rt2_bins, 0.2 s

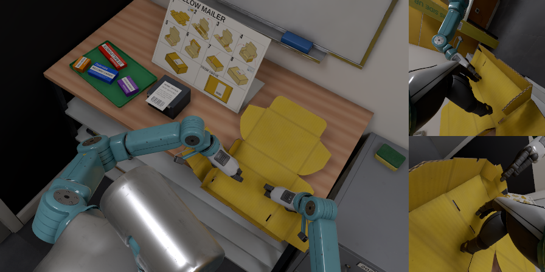R 582 -117 780, 36 2 -93, 1 100 2, 80, tips 16 -1 124, 21 94 125, 4 94 125. L 534 59 864, 36 -3 -93, 6 100 -1, 49, tips 15 -3 125, 15 -89 126, 6 -44 74. Base. Camera -50 -183 1991, 48 28 -83, 56 -83 4

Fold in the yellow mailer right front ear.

0 128 123 128 128 128 128 43 128 128 128 128 128 128 128 128 128 147 118 107 129 129 128 133 128 128 128 128 128 128 128 128 128 128 128 128
